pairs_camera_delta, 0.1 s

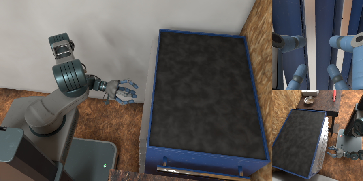R -17 20 1296, 96 25 14, -9 -22 97, 64, tips 0 -42 157, 42 0 157, 0 42 157, -42 0 158. Camera 1819, -1 -56 -83

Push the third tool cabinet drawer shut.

done
